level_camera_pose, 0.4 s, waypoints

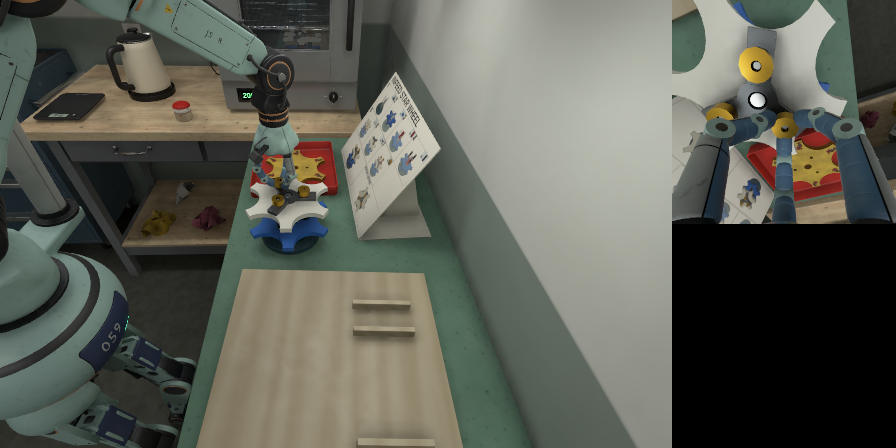R -117 486 647, 0 100 -1, -66 1 75, 21, tips 0 -17 146, 17 10 146, -15 9 146. Base. Camera 631, 2 70 72, 100 -3 0
R471621412500600499434501575021t500500500i500500500m500500500 B500500500

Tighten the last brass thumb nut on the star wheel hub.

R471621412500600499522501598006t500522487i473484482m526484482
